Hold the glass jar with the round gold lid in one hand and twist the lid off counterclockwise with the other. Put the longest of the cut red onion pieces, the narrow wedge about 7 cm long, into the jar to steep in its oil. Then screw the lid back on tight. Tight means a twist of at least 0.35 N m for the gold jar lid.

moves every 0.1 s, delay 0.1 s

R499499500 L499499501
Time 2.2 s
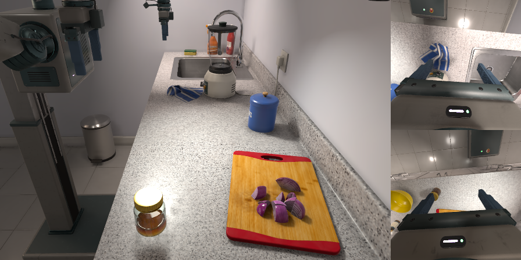C528 R438545410500600500497500600110e358497368 L461566614500600500497500600110e387462635

R499497500 L499497500
R499492500e500492501 L499492500e501493499
R498484501e500484500 L499484500e501485500
R498476501e500476501 L498476501e500477500
R498469501e499468504 L498469501e499473499
R498468501e499466504 L498468501e499472499
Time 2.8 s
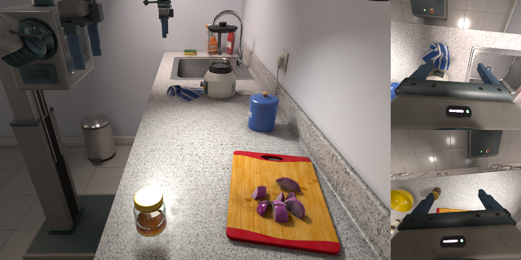C528 R438540410500600500497500600110e358493368 L461561614500600500497500600110e386458634

R499468501e499466504 L499469501e499472498
R499471501e500470502 L499471501e501473499
R499472500e500472501 L499473500e501473499
R499473500e500474500 L499473500e501474499
R499473500e500474500 L499474500e501474500
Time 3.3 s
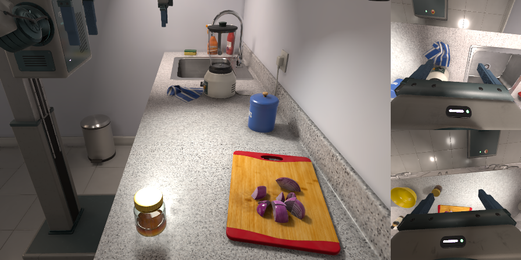C528 R438528410500600500497500600110e357479369 L461549615500600500497500600110e386446634

R498473500e501473500 L499473501e501474500
R498473501e501473500 L499473501e501474500
R498474501e501474500 L499474501e502474500
R499474501e501475499 L499475501e502474500
R499477500e503479496 L499478500e504475501
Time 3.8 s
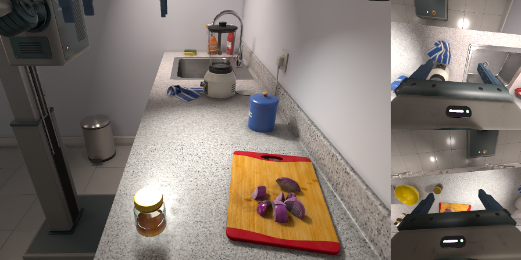C528 R438517410500600500497500600110e357468369 L461538615500600500497500600110e386435634

R499484500e503486495 L498484500e504480502
L498491500
hold
hold
hold
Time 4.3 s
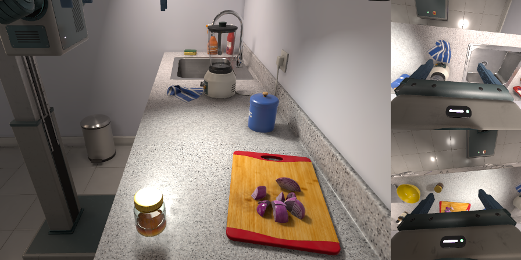C528 R438511410500600500497500600110e358463368 L461532614500600500497500600110e387428635

hold
R499498501501500500500
R503500502504502500500
R510504502509505501500
R517509503515508503500
R525513503521512505500
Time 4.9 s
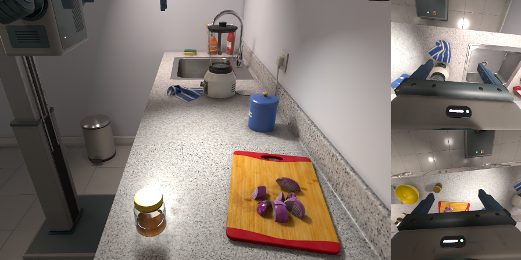C528 R439511410499600504499496600110e359465367 L461532615500600500497500600110e386428635

R532517502526516507500
R538522500531520508500
R543528496536525511500
R546534490539529513500
R548542481541533516500
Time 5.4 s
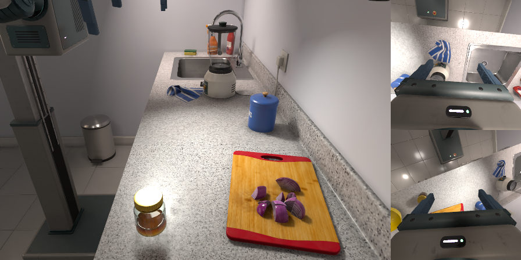C528 R453519411495590543525460588110e370479360 L461532615500600500497500600110e386428635

R547551471542536519500
R543562461542539521500
R536572452541541523500
R526583444539542525500
R513591439536542526500
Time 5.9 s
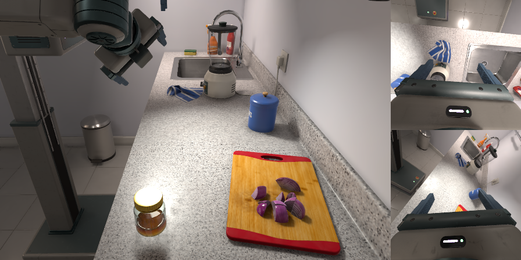C528 R473542398510549587573437527110e377511355 L461532614500600500497500600110e386428635

R500596436533541526500
R487596437529539524500
R476593441525536522500
R469585448521532520500
R466573456517527517500
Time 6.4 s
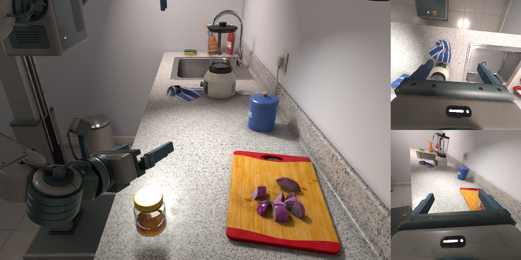C528 R474582371551517585585473455110e369539359 L461532614500600500497500600110e386428635

R469557466513522514500
R476540476509516510500
R485523487
R492509495502504502500
hold
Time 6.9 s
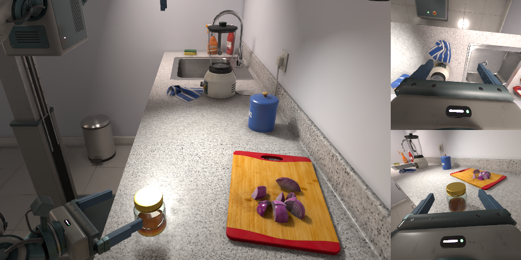C528 R463606357571514569569499428110e360550363 L461532614500600500497500600110e386428635

hold
hold
hold
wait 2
R499497502
R499496503
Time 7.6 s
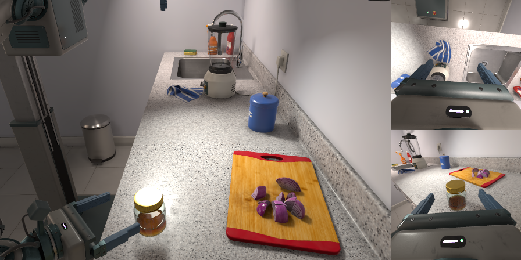C528 R462607356572514568569500427110e360550363 L461532614500600500497500600110e387428635

hold
hold
hold
R499499501
R503501505
R509505510
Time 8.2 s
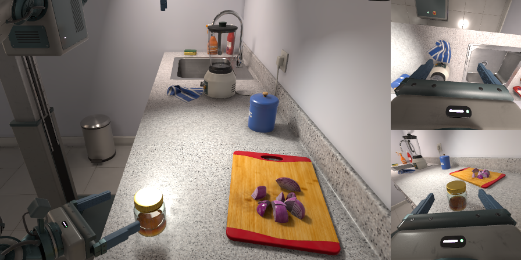C528 R462606357572514568569500427110e360550363 L461532614500600500497500600110e386428635

R518511519
R526518526
R530522530
R530524529
R524520524
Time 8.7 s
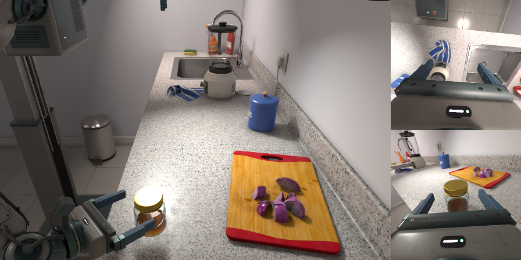C528 R470612364572513568569500427110e363560368 L461532614500600500497500600110e387428635

R517515518
R509508511
L498499501
hold
R499498501500500500460
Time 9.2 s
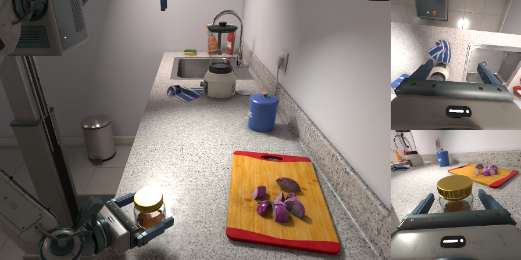C528 R478618371572514568569500427110e367570374 L461532614500600500497500600110e386428635

R499498501500500500460
R499498501500500500460
hold
R499498500500500500460
R499498501500500500460
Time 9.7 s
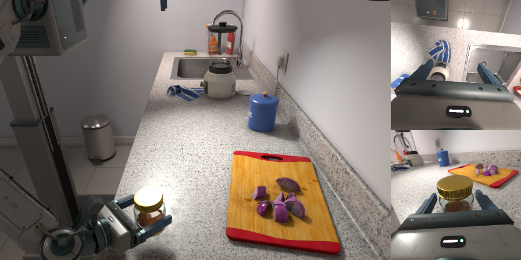C528 R478618372572514568569500427084e367570374 L461532614500600500497500600110e387428634

R499498501500500500490
R499498501500500500490
R499498501500500500490
hold
hold
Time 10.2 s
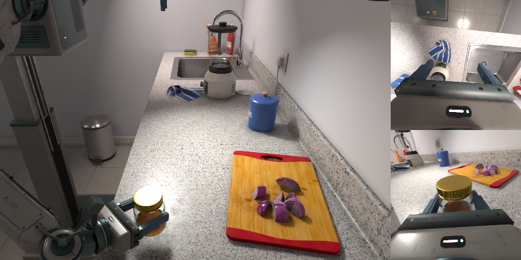C528 R478618371572514568569500427073e367570374 L461532614500600500497500600110e387428634

hold
hold
R499492501 L496502502499504499500
R499484502 L493506503497509498500
R502472510499498500500 L487513504494518496500
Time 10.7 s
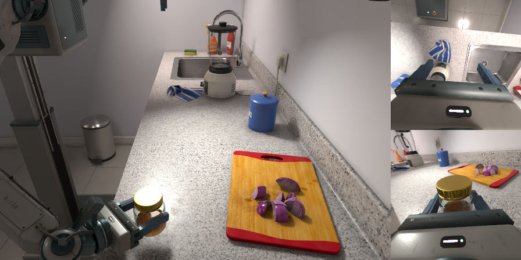C528 R478618371572514568569500427073e367570374 L461532614500600500498500600110e386428635

R505465523499495500500 L483519505492526493500
R513468543500490499500 L482525503491535489500
R520478561500487499500 L486528501491541485500
R528488571500486499500 L494529496492544481500
R531493571500487500500 L501528492493542479500
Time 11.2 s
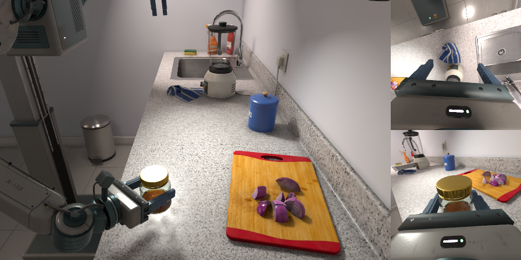C528 R481608383566514574575500434073e367566371 L455540615509599488537508593110e376448657

R527495558500490500500 L506522490495534481500
R520496543500493500500 L507516491496525484500
R514497532500495500500 L506511492497518487500
R511498527500496500500 L504509493497516488500
R511497528500497500500 L504509494498515489500e498588513
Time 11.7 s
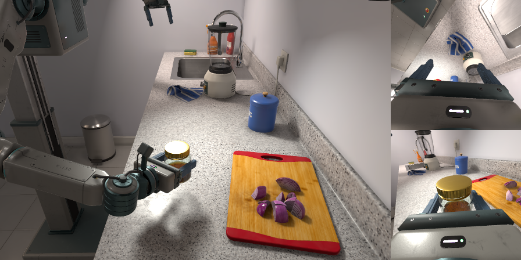C528 R492606406554514583584500445073e376579380 L458550612525593472577499564110e369484676

R515497539500496500500 L509514484496520485500e503605509
R522496554500495500500e525527532 L514522468493527479500e511618497
R525498562500494500500 L513524452490531477500
R525499561500495500500 L509521443488529479500
R521498557500495500500 L503514439488527482500
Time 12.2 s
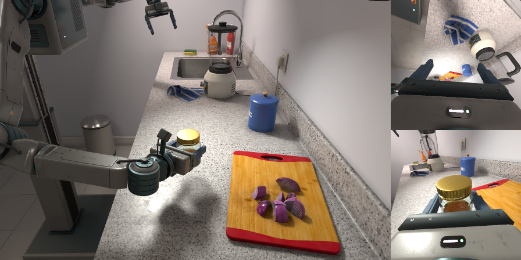C528 R499606424549514586587500451073e384588391 L462557602535582455591482537110e371529679

R520498559500495499500 L497507431487527483500
R519498564500495499500 L492501424487528483500
R520499570500495500500 L491493418486529482500
R521500574500495500500 L493486417486530480500
R521500576500495500500 L500479419487528477500
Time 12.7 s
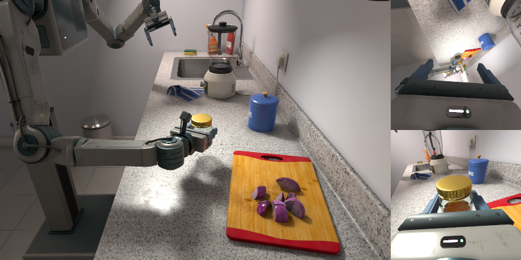C528 R508606451542514590590500457073e395598410 L462560573530563428592461504110e384578653

R520500575500496500500 L507474422488526475500
R519500575500496500500 L520473427491522475500
R519500575500497500500 L533475433494518476500
R520499576500497499500 L547481441499513479500
R521499576 L558489449503508483500
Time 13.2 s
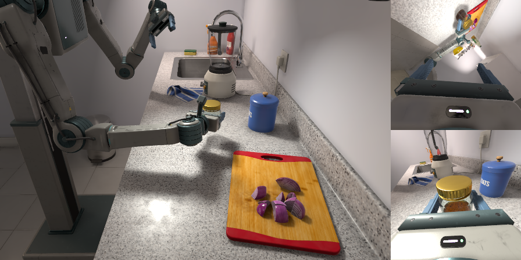C528 R517607483536514592593500463073e407604436 L468552541518543411570431481110e408602600

R524498576500498500500 L565500456507504488500
R526498576 L569509462510502492500
R528496575500499500500 L570519468514500495500
R530495574 L569528473518499497500
R531498568 L567538479523499499500
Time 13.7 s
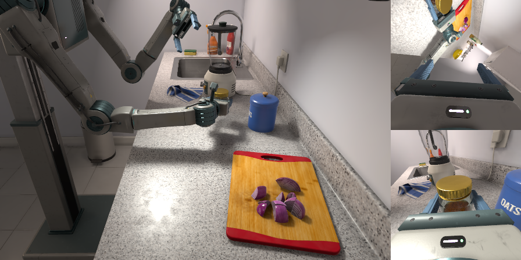C528 R528608515534513593594500466073e418601461 L495552522518548414555423468110e426594565

R530504560500501500500 L564546484526500500500
R522516542 L560555493531501502500
R512526523 L556561501535502503500
R503528507499501500500 L549566513539504504500
R499523500 L543568525543507505500
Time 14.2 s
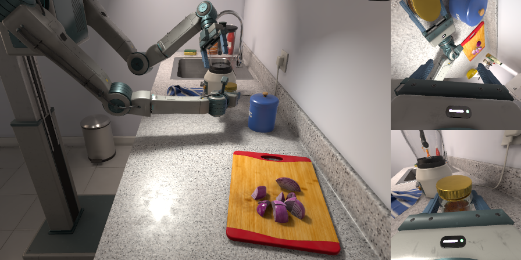C528 R539612538534513593594500465073e431591475 L522572516515577438555441441110e438580552

R498512498 L533563536543508505500
R498505499 L524554543540509506500
L515540541532508505500
L509526533523506504500
L504515522514504502500
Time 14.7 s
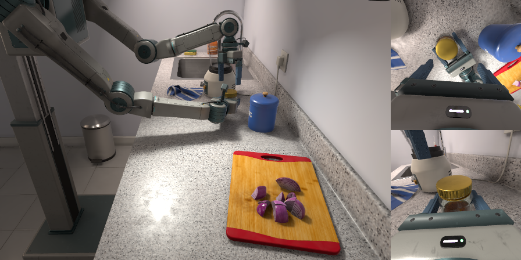C528 R540618538535514593594500465073e432591475 L536597528502599488548488413110e448566549

hold
hold
hold
L499499502
hold
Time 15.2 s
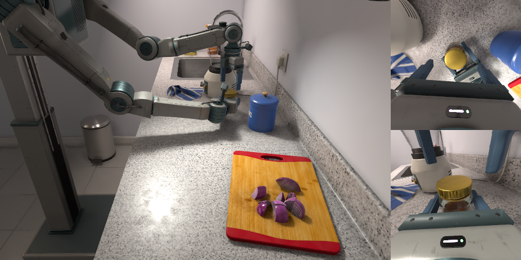C528 R539618538535514593594500465073e432591475 L537601533500600500545500411110e450564549

hold
hold
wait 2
L497498501
L497497501
hold
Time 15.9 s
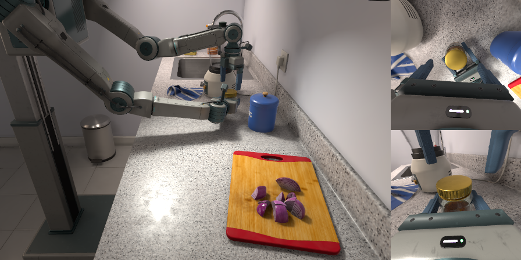C528 R539618538535514593594500465073e432591475 L538601533500600500545500411110e450564549

hold
hold
L499503500500500500472
L499509500
L498517500
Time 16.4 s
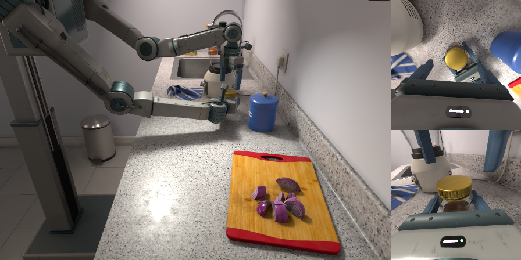C528 R539618538535514593594500465073e432591475 L537600533500600500545500411110e450564549

L498522501
L499522501
L499517501
L499510500
L499504500500500499460
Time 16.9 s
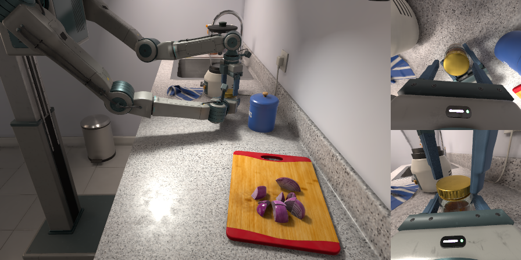C528 R539618538535514593594500465073e432591475 L537609533500600500545500411082e449566550

L499500500500500499460
L498499501500500500460
L499499501500500500490
L499499501500498500490
L499499501500492500490
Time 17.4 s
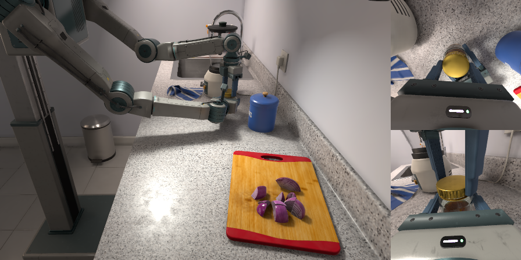C528 R539618538535514593594500465073e432591475 L537610533500600500545500411063e448566550

L499499501500483500500
L499499501500470500500
L499499501500458500500
L499499501500445499500
L499498501500436499500
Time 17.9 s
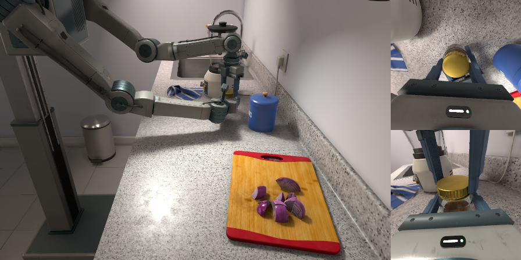C528 R539618538533514593594500467073e433590475 L537610533500600500562500421063e449566550

L499498501500430500500
L499498501500429500500
L499498501500428500500
L499498501501428500500
L499497501501428500500
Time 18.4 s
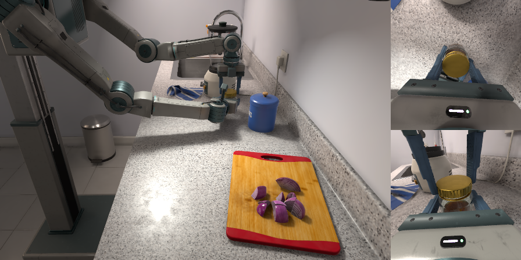C528 R539618538535514593594500465073e432590475 L537610533500600499599500514063e448566550

L499497501500428500500
L499497501500428500500
L498497501500428500500
L498497501500428500500
L498497501501427500500
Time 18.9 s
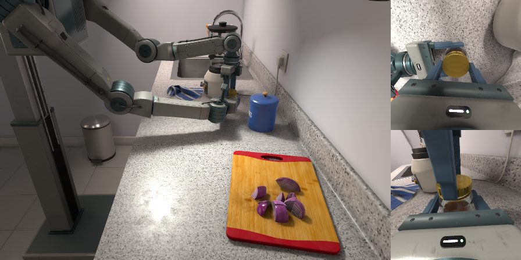C528 R539618538535514593594500465073e432590475 L537610533500600499538501593063e448566550

L498497501500427500500
L498497501500428501500
L498497501500428501500
L498497501500428501500
L498497500500428500500
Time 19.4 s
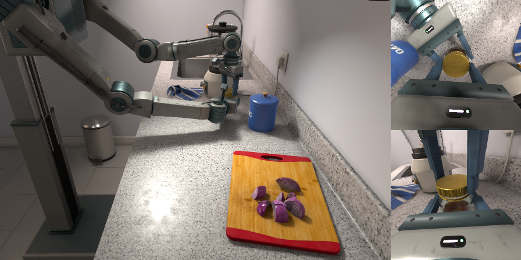C528 R539618538535514593594500465073e432590475 L537610533500600500439501579063e448566550

L498497500500428500500
L498497500500428500500
L498497500500429500500
L499497500500435500500
L499497500500444500500
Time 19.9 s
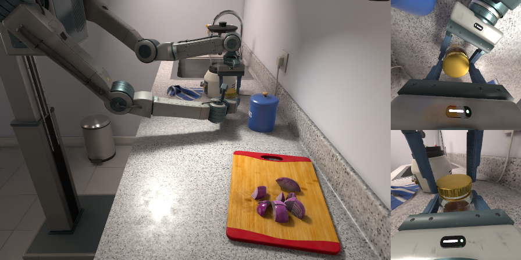C528 R539618538535514593594500465073e432591475 L537609533500600500401500487063e448567550

L499495501500458500500
L498493501500471500500
L498494500500484500500
hold
L499498500
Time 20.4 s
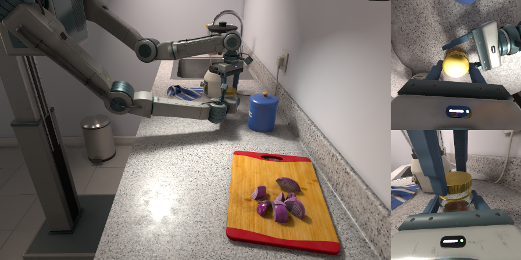C528 R539618538535514593594500465073e432591475 L537608533500600500426500433063e448566550

hold
hold
R499498500500500500500
hold
hold
hold
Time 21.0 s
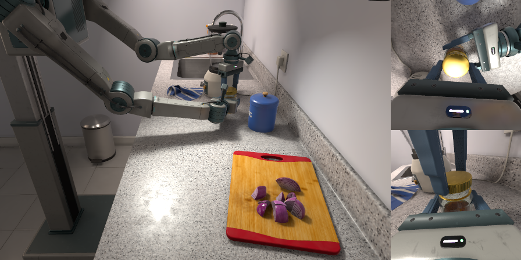C528 R539618538535514593594500465073e432591475 L537608533500600500427500432063e449566550

R499498500500500500537
R499499500
hold
hold
hold
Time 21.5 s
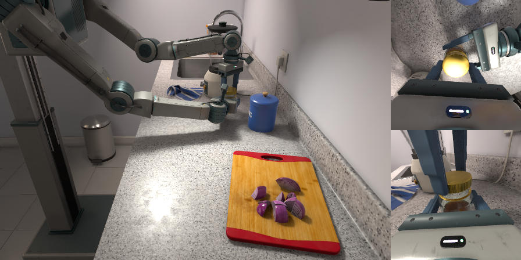C528 R539618538535514593594500465075e432590475 L537608533500600500427500432063e449566550

hold
hold
hold
R497496499 L498496500
R496491495 L498491500
R494483489 L502483502500500498500
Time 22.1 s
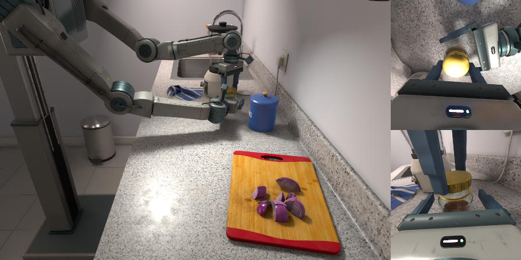C528 R539618538535514593594500465110e432590475 L537608533500600500427500432063e449566550

R491471480 L511473507502499493500
R487458473503502499500 L525465515505498486500
R483445470509505497500 L541461525509496477500
R481436468517509497500 L553458534512496469500
R485430464526515499500 L558454538514496465500
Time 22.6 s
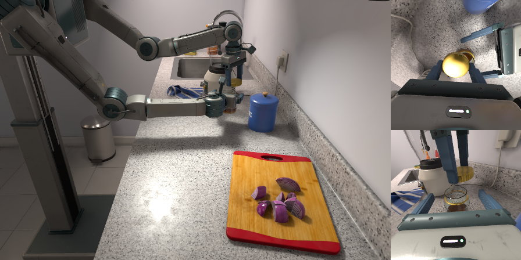C528 R536606530537511592593501463110e425596471 L545597537513599505429513431063e450564550

R493431458534520503500 L557448540515497464500
R503437451538522508500 L553442538516498465500
R513448445540522512500 L547439535516499467500
R522459439540521515500 L538440530515500470500
R528471436540520518500 L529448524513501475500
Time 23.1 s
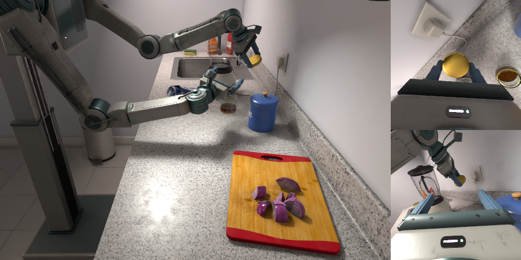C528 R535579512560476576579527445110e411604466 L568576553557578526449558436063e451562552

R532480434540519519500 L519461517509501482500
R534488433540518520500 L511474511506500489500
R535496431540518521500 L504485506503500494500
R535502431540517521500
R534509431541517521500
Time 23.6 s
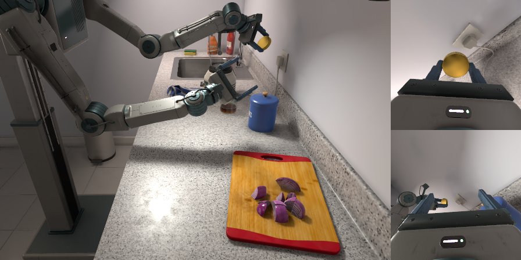C528 R548571485585464538551575457110e411605461 L577561560574558535466577445063e452562553

R532514432541517521500 L499499500
R529519434541517521500
R526521436540517520500
R523524438540517520500
R520526440541518519500
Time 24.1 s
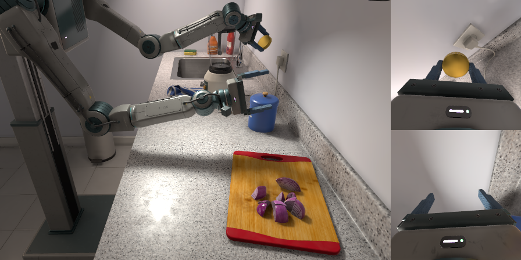C528 R562578457598481499519598501110e418602456 L577561560575557535466577446063e452562553

R516529443541518519500
R512530446541519518500
R508529451540519518500
R504529454540519518500
R499529457539520517500
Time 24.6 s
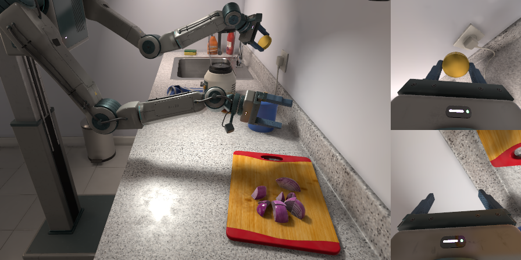C528 R569590433595517473501584555110e427595449 L577561560574557535466577446063e452562553

R495529460539521517460
R490529463538521518460
R486528465538522518460
R481528467537522519500
R478527470535522519460
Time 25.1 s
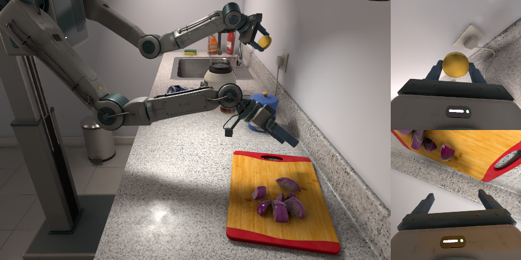C528 R568603416576557468507541591102e436587439 L577561560574557535466577446063e452562553

R476524474531521518466
R477519479526518515500
R481513486519514511500
R487506492512509508500
R492502497
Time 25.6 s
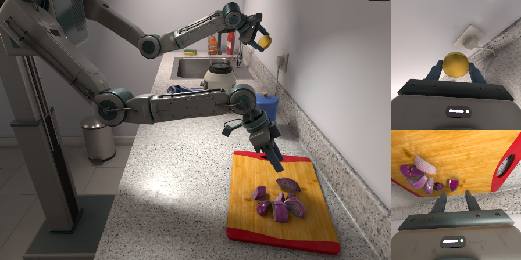C528 R559613405551584481529504596046e442578429 L577561560574557535466577446063e452562553

hold
hold
R499498501
hold
hold
hold
